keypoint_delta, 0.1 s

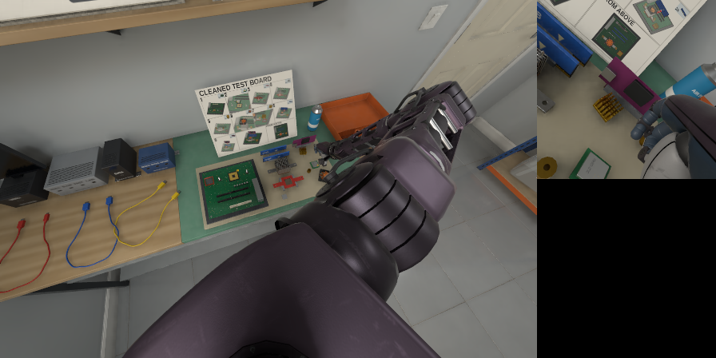R 221 660 457, 0 100 0, -28 0 96, 30, tips 13 10 91, 13 69 92, 5 37 62, -8 34 56, -18 33 50. Base. Head -42 62. Camera 728, 0 88 47, 100 0 0

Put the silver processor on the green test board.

R497509500502499497499499505t500500500i500500500m500500500r500499500l500500500 B500500500
